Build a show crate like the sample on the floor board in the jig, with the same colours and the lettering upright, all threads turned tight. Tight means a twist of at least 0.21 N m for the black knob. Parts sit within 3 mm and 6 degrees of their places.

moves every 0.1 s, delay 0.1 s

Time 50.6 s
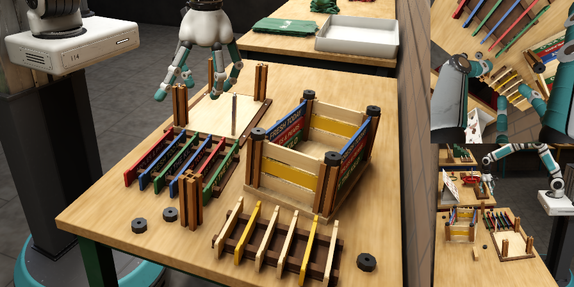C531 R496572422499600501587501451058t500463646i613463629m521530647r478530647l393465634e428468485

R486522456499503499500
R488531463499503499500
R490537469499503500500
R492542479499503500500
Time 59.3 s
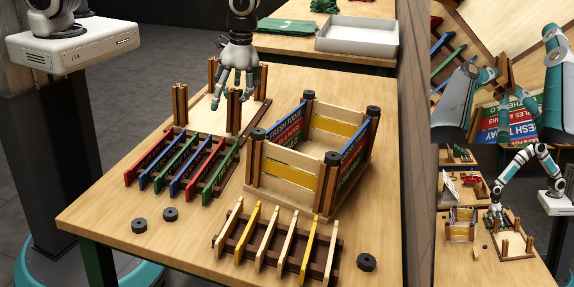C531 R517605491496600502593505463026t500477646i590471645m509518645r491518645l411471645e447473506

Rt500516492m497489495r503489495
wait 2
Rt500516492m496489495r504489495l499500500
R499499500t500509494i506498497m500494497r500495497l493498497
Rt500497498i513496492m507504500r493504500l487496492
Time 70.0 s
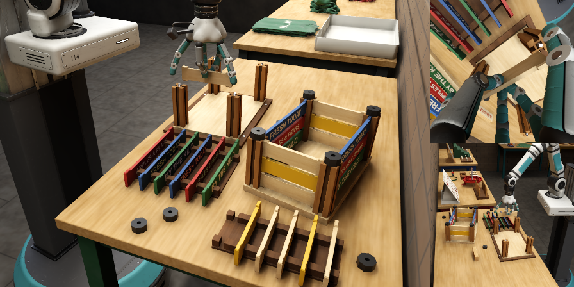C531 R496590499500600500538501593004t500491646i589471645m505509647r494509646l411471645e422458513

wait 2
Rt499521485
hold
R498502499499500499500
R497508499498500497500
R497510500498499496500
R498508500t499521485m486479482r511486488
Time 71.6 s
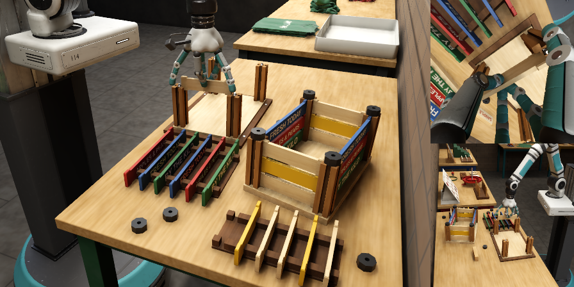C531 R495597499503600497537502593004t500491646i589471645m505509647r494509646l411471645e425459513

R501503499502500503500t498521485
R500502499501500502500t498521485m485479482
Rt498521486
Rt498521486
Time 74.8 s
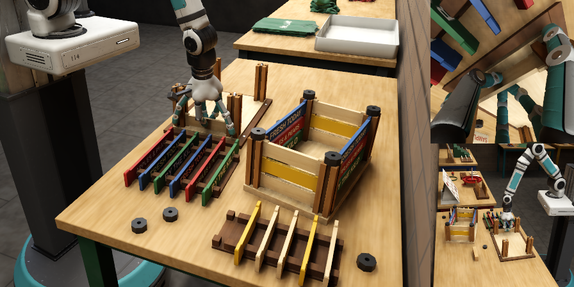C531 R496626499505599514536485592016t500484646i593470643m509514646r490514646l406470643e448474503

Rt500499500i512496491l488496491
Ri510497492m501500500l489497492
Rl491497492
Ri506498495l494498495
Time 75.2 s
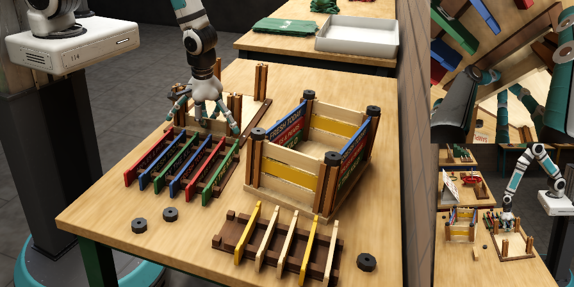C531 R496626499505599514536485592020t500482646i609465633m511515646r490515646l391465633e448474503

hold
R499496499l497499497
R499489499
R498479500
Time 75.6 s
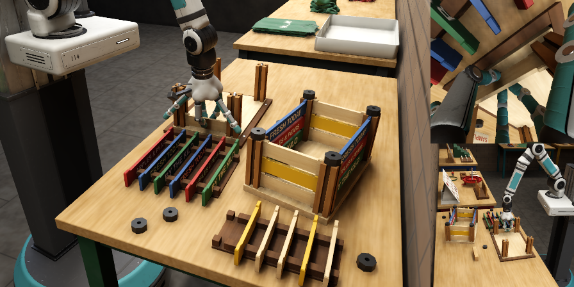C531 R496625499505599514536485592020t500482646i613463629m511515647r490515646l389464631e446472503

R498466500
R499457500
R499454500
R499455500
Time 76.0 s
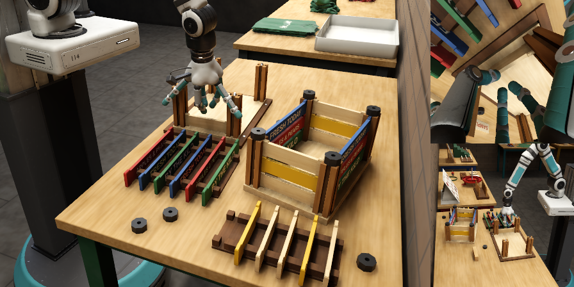C531 R496610499506599514536485592020t500482646i613463629m511515647r490515646l389464631e434464507

R499457499
R499465499
R498476500
R499487500
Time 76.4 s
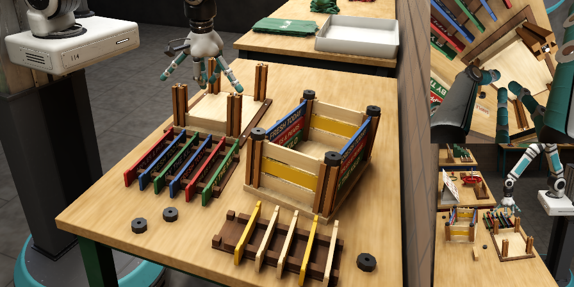C531 R496593499506599514536485592020t500482646i613463629m511515647r490515646l389464631e423458510

R499495500500500500500
hold
R499499499
hold
B502500501
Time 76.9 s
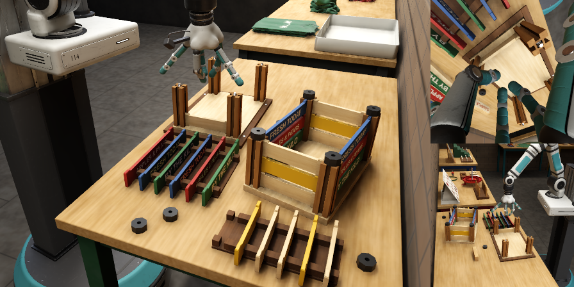C531 R496591499505599514536485592020t500482646i613463629m511515647r490515646l389464631e422458510

B510501505
B521503512
B532505518
B539506522
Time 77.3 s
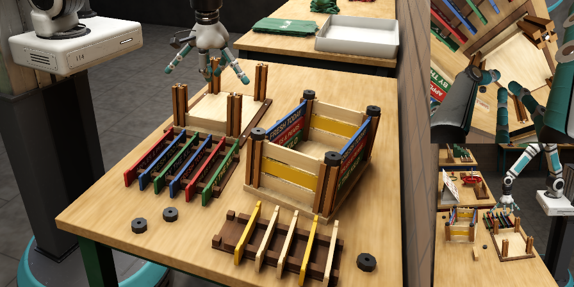C531 R504591500505599514533485593020t500482646i613463629m511515647r490515646l389464631e430458508

B544507524
B545507525
B543507524
R498499500 B538506521
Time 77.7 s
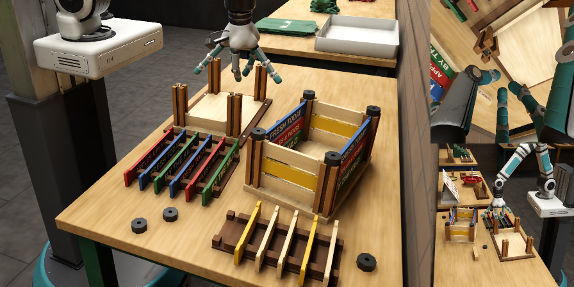C531 R527591502504599514526485596020t500482646i613463629m511515647r490515646l389464631e450458505

B530504517
B520502512
hold
hold
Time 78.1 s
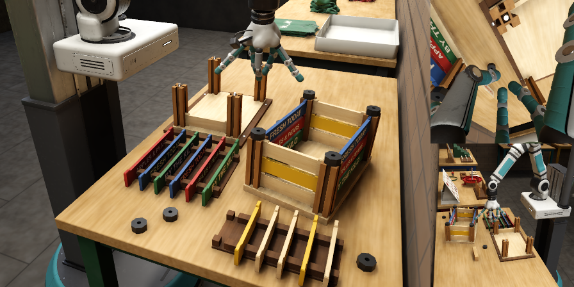C531 R534591504503599514523485596020t500482646i613463629m511515647r490515646l389464631e459458504

hold
hold
hold
hold
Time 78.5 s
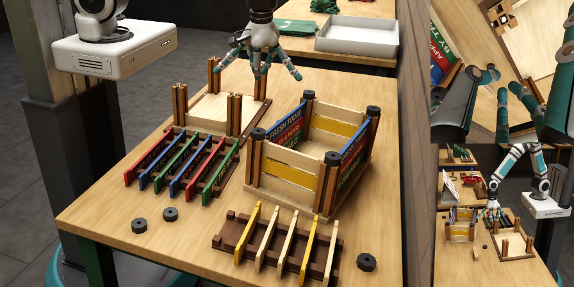C531 R533591504503599514523485596020t500482646i613463629m511515647r490515646l389464631e459458504

hold
hold
R499499491500503500500
R499499481500507500500
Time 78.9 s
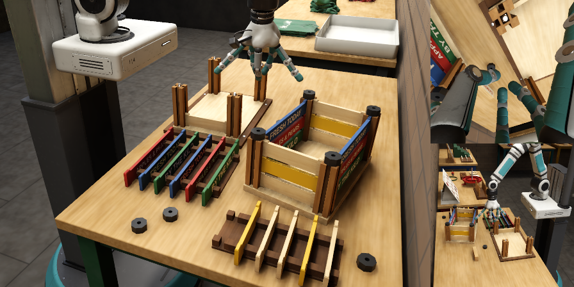C531 R533591502504599514524485596020t500482646i613463629m511515647r490515646l389464631e459458504

R500499468499511500500
R500499457498515500500
R500499452498518501500
R500499451499518501500
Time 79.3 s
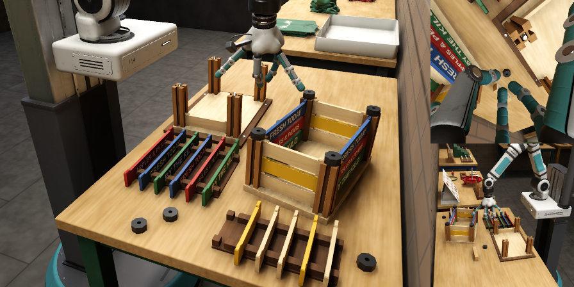C531 R534591485506599512545487589020t500482646i613463629m511515647r490515646l389464631e460459499

R500500451499518501500
R500500451498518501500
R500499451498518501500
R500499451498518501500
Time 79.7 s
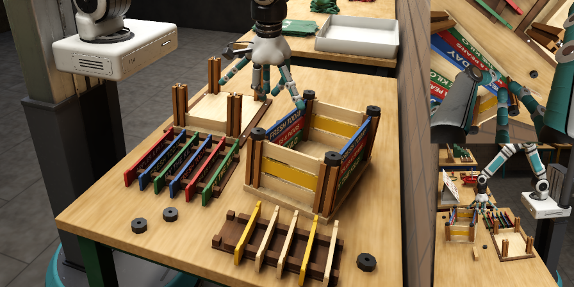C531 R535591464507599508567489573020t500482646i613463629m511515647r490515646l389464631e462461492

R500499451498518501500
R501499451498518501500
R501499451499518501500
R500499451499518501500
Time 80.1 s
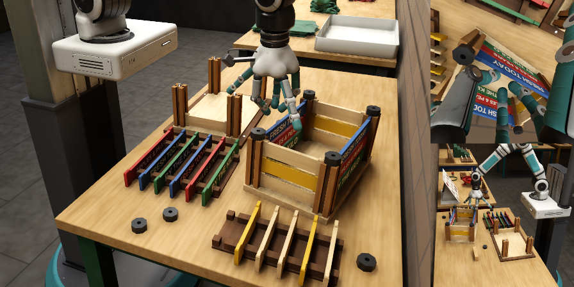C531 R536591442507600505585492552020t500482646i613463629m511515647r490515646l389464631e466465483

R500499451498518501500
R501499451498517501500
R501500451499518501500
R500501452499518502500
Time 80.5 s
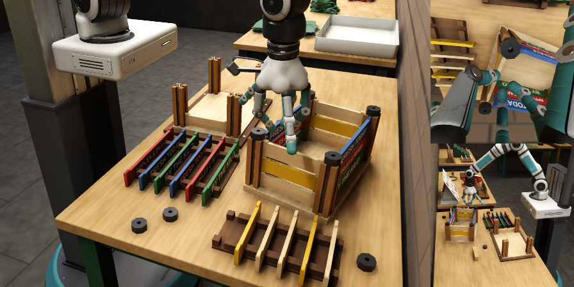C531 R537591420506600502596494527020t500482646i613463629m511515647r490515646l389464631e469471473

R501504452499518502500
R501507452499518501500
R500513454499518501500
R500519457500518501500
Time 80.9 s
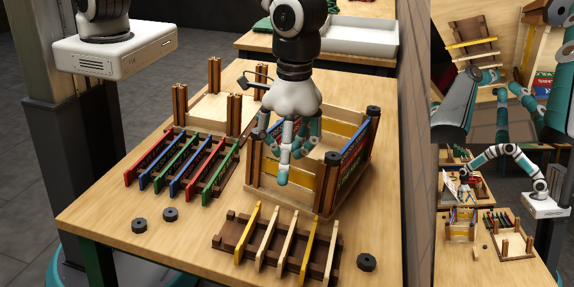C531 R537595399503600500600497500020t500482646i613463629m511515647r490515646l389464631e474481462

R501527462500518501500
R501534468500517501500
R501538478499516501500
R500538487499515501500
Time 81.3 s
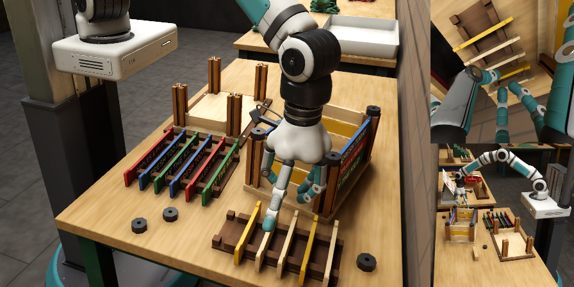C531 R538610385501600501596499474020t500482646i613463629m511515647r490515646l389464631e479496451

R499529495499511501500
R499518499500506500500
R500508501
R500502501499501500500
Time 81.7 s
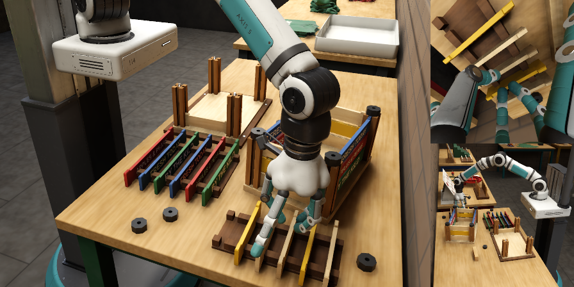C531 R538619383500600501593500463020t500482646i613463629m511515647r490515646l389464631e481503448

hold
R499498501
hold
hold
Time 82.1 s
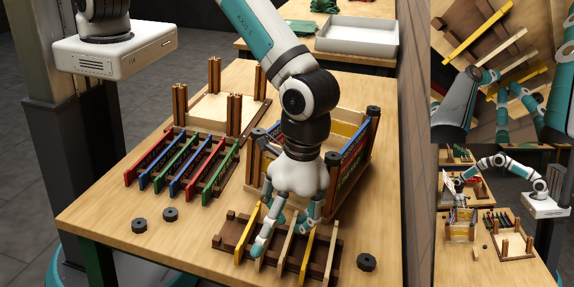C531 R538619383500600500593500463020t500482646i613463629m511515647r490515646l389464631e481502448

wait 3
R500507501
R500515501
R500519501
R500518500t500501500m499499500r500499500l499500498
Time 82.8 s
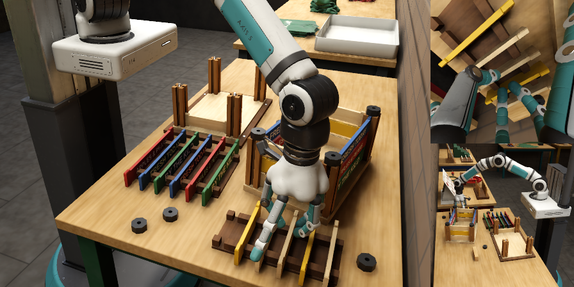C531 R538625383500600500593500463020t500482646i613463629m511515647r490515646l389464631e482506447

R499515500t500504500m497496500r502496500
R499511501
R499504501t500504500m497496500r503496500l497499497
R499501501t500504500m497496500r503496500
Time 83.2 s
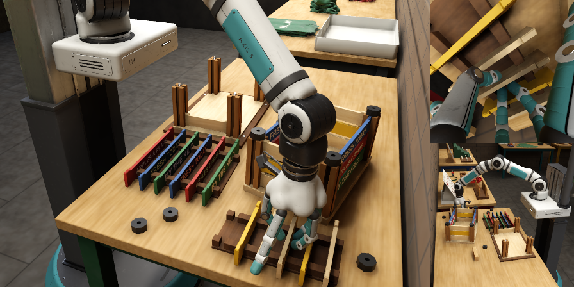C531 R538630383500600500593500463013t500485646i613463629m508512647r491512647l391465633e483509446

Rt500504500m497496500r503496500
Rt500504500m497495500r503496500
Rt500501500m499498499r501499499
Rt500509494i497501502m494493494r506493494l499499498
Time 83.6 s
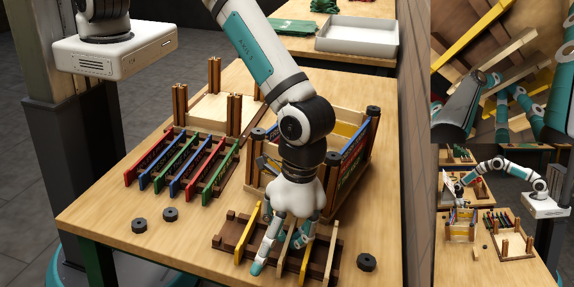C531 R538630383500600500593500463007t500488647i613463629m507509648r493509648l390464632e483509446

R500499501t500517488i495502505m490487488r510487489l501500501
R500499502t500523484i494502505m487483485r513483486l504501504
Rt500521485i494502505l505502504
Ri494502505m488484487l506502505
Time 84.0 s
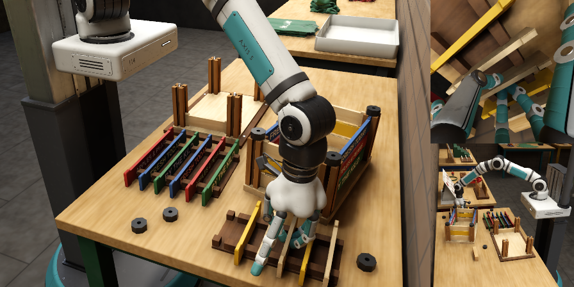C531 R538630383500600500593500463004t500490646i608465634m506508646r494508646l393465635e483509446

Ri494502505l506502504
Ri494502504l506502504
R499494501i494502504l504501503
R499485501i495501503l505502503
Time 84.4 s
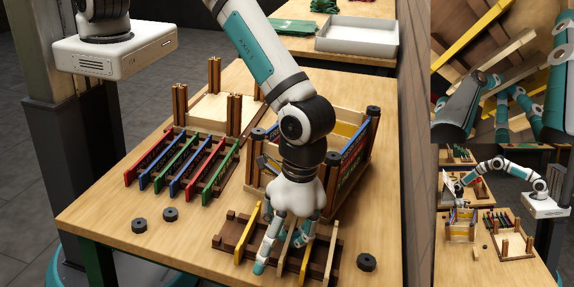C531 R538630383500600500593500463004t500490645i601467639m506508646r494508646l401468640e483508447

R499471501i494502504
R499456501500501500500i494502503l501500501
R499447503500504500500l502501501
R498444508501509500500
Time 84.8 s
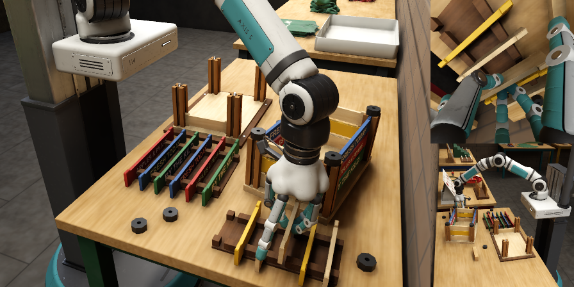C531 R538615383500600500592500461004t500490645i594469643m506508646r494508646l403469642e480498450

R498447515501512500500i497501502r511484487l501500500
R498450523500512500500i496501502l501500500
R497458533500512500500l502500501
R495468543500513500500
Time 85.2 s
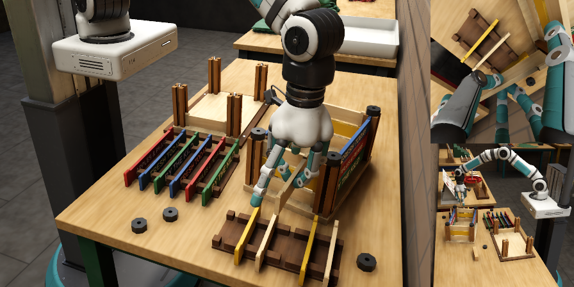C531 R538593391501600499584499446004t500490645i590471645m506508646r494508646l406469643e474483460

R495480549501513500500l503501502
R495490553501513500500
R494497555501512501500
R494499555500512501500
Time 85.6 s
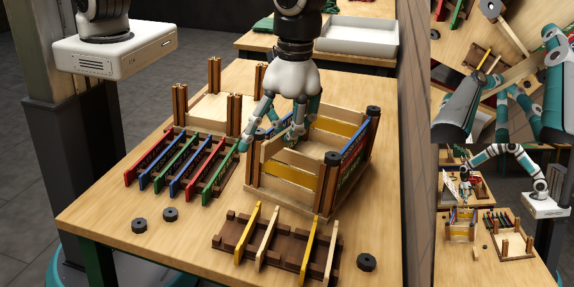C531 R535586416500600500571500429004t500490645i589471645m506508646r494508646l409470645e469471473

R495499555500513500500l499500499
R494499555501513500500
R494499554501512500500
R495499554501512500500l501501500
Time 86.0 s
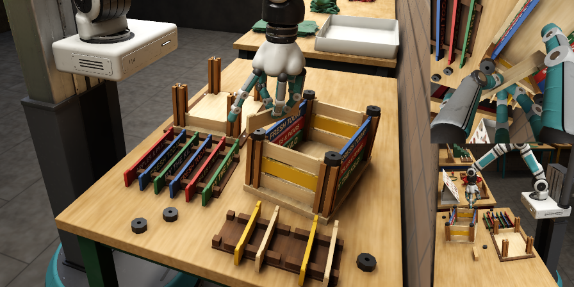C531 R533586440500600499556499417004t500490645i589471645m506508646r494508646l408470644e464463486

R494499554501513500500l503501501
R494499554501513500500
R494499555501512500500
R494499554501512500500
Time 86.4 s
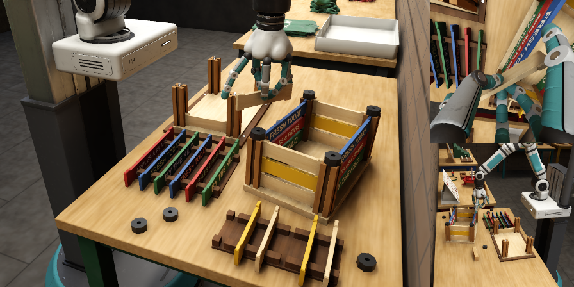C531 R531586461500600500541500409004t500490645i589471645m506508646r494508646l410471645e458459496

R494499554501513500500
R494499554501513500500
R494499554501512500500
R494499554501512499500
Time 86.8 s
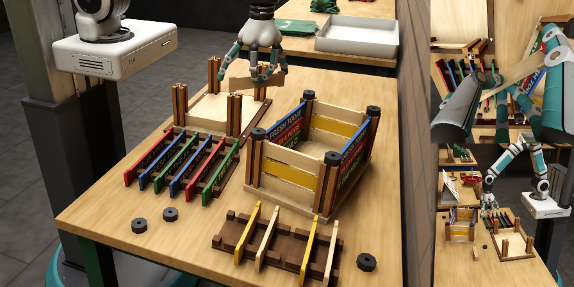C531 R528586489500600500520500402004t500490645i589471645m506508646r494508646l411471645e453456504

R494499554501513499500
R494499554501513500500
R495499554501512500500
R495499554501512500500
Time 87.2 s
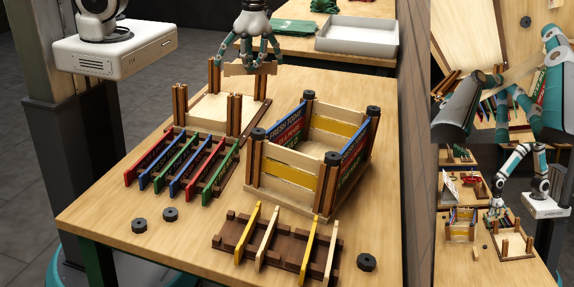C531 R526586510500600499503499400004t500490645i589471645m506508646r494508646l411471645e450455509

R495500553501513500500
R495500554501513500500
R495500554501513500500
R495500554501513500500
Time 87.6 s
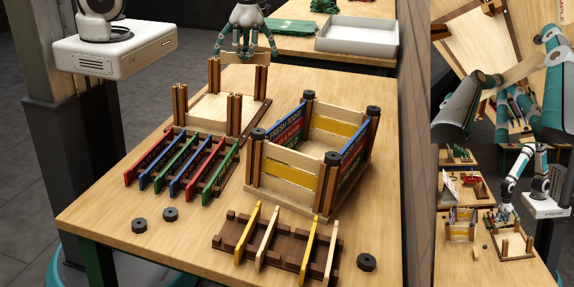C531 R524586537500600499482499402004t500490645i589471645m506508646r494508646l411471645e450456515

R495502553501512500500
R495504550501511500500
R496505541501509500500
R497506526501506500500
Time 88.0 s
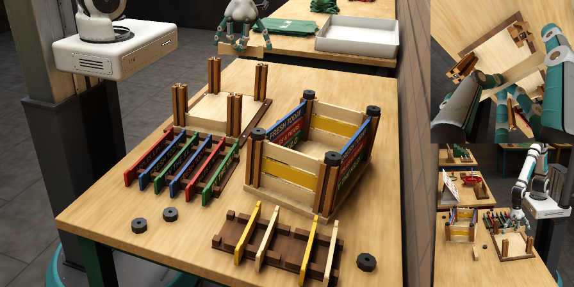C531 R522588556500600499467499406004t500490645i589471645m506508646r494508646l411471645e454458522

R498505513501504500500
hold
R500500500
hold
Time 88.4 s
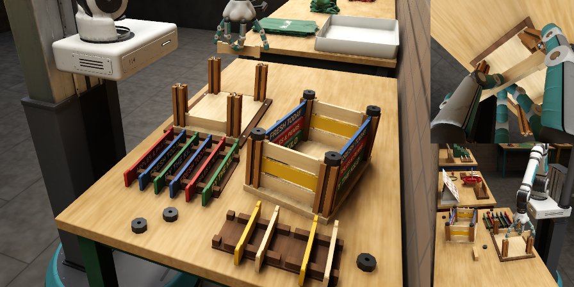C531 R521590562500600500462500407004t500490645i589471645m506508646r494508646l411471645e456458524

hold
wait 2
R499499498
hold
hold
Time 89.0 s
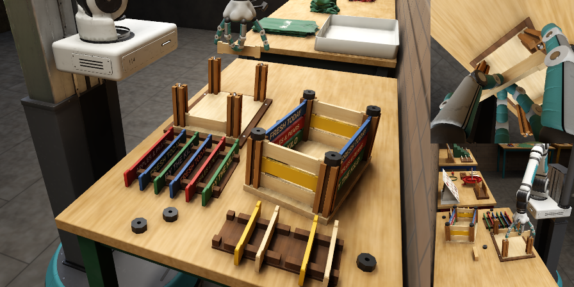C531 R521590562500600500462500407004t500490645i589471645m506508646r494508646l411471645e456458524

hold
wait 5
R499505499499499498500
R499510499498499496500
R498510499498499497500
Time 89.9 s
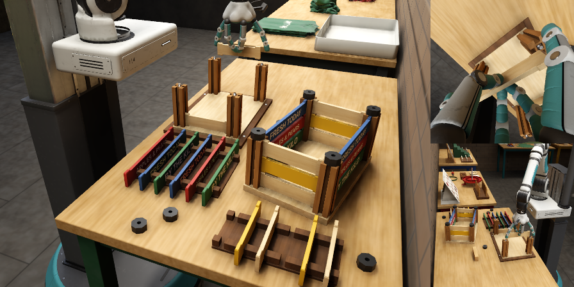C531 R521592561503600499463500407004t500490645i589471645m506508646r494508646l411471645e456459525

R498507499
R498504499
R498503499
R499503499
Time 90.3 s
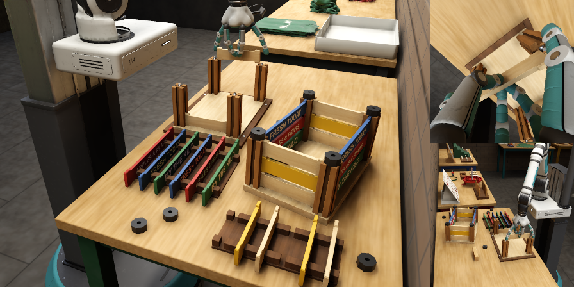C531 R521595561504600498464499407004t500490645i589471645m506508646r494508646l411471645e457459526

R499503500
R499502500
R499503499501500501500
R500504498501500503500
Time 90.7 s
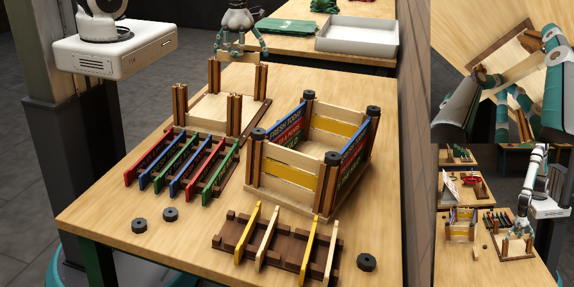C531 R521596562503600498464499407004t500490645i589471645m506508646r494508646l411471645e458460526

R501504498502500504500
R501503499
hold
hold
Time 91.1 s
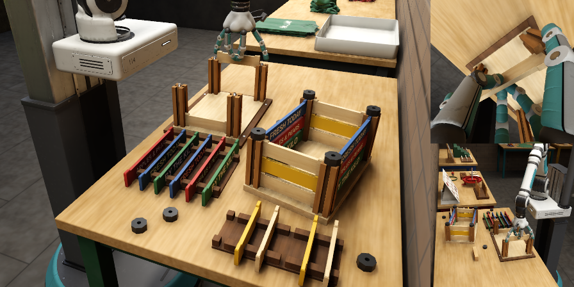C531 R521598561499600500464500407004t500490645i589471645m506508646r494508646l411471645e461461527

hold
R499503499
R499509500499500500500
R500518500497500501500
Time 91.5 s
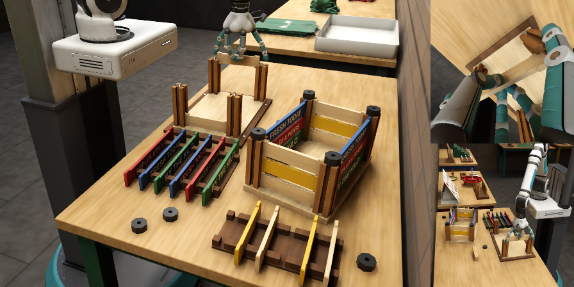C531 R521601561499600499464498407004t500490645i589471645m506508646r494508646l411471645e462462528

R500525500494500502500
R500528501492500503500
R500528501492500503500
R500527500495500502500
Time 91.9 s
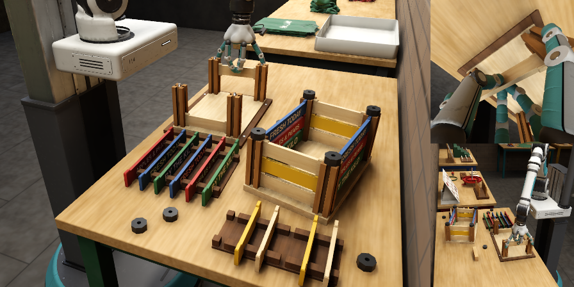C531 R521613562495599488464486408004t500491645i589471645m505509646r494509646l411471645e472469535

R500527500
R500528499499500500500m488482486
R500526499
R499517500
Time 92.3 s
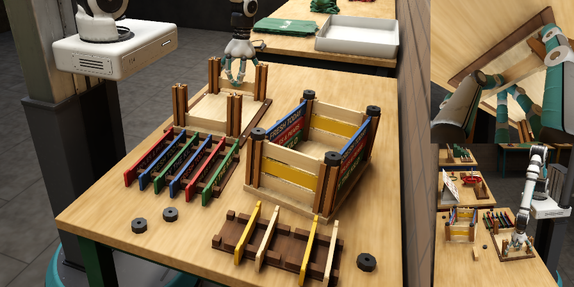C531 R521625562494599486464485408004t500491645i589471645m505509646r493509646l411471645e479476541

R499508499
R500502499
hold
hold
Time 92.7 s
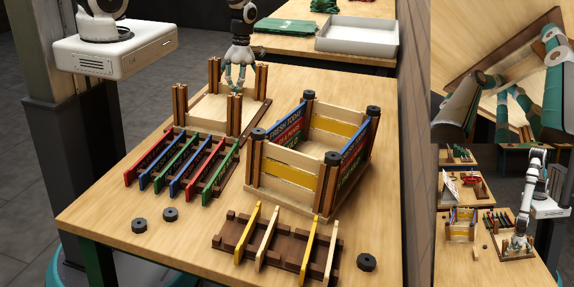C531 R522626562494599486464485408006t500490645i589471645m506509647r493509647l411471645e480477541

Rt500510494m494491494r506491495
Rt500501500m500499500r500499500
Rt500499500m500501500r500501500
Rm500500499r500500499
Rt500499499m500500499r500500499
Rm501500499r500500499
Rt500495499i502500499m503503499r497503499l498499499
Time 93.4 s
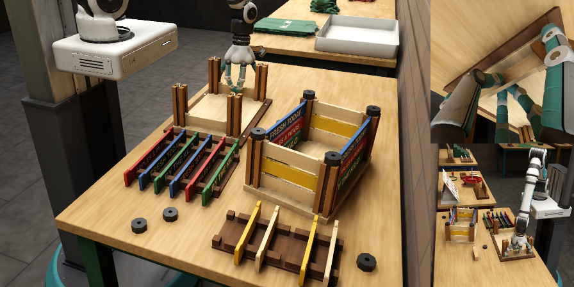C531 R522626562494599486464485408010t500488645i589471645m507511647r492511647l411471645e480477541

Rt500493501i512496493m503504500l489496494
Ri518494489m503504500r498503500l487496492
Rt500497502i518494488l487496492
Rt500500501i513496490m501501500l488496491
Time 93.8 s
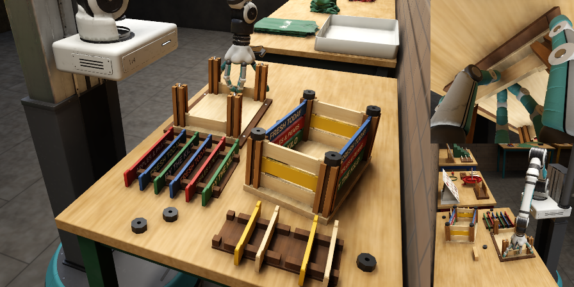C531 R522626562494599486464485408019t500482646i604466637m510515646r490514646l400467638e480477541

Ri508498493l491497493
Rl493498494
Ri503499497r499501500l495498496
Rl497499498
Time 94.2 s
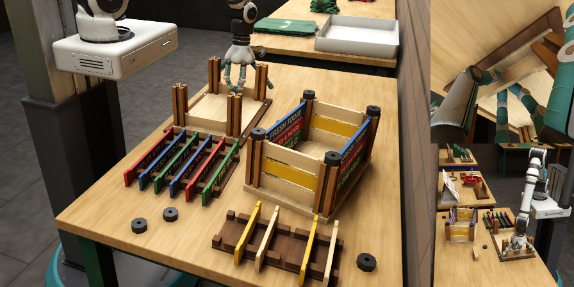C531 R522626562494599486464485408019t500482647i611464630m510515646r490514646l390464631e480477541

R499494500l498499499
R499485500l499500499
R499472499
R498457499
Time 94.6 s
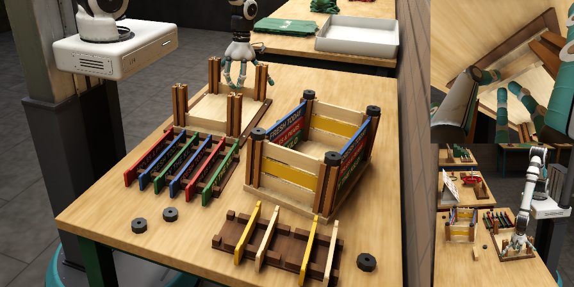C531 R522620562494599486464485408020t500482647i612464629m510515646r489515646l389464631e477474539

R498448498
R499446496l498499498
R501455483500497500500l498499498
R504471464501492500500
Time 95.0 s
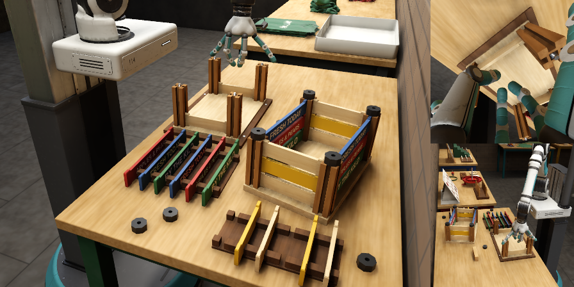C531 R522598559495599487466486407020t500482647i612464629m510515646r489515646l392465633e464463530

R506485450501489500500
R507493445501487500500l496499496
R506497445500486500500
R506498445500486500500
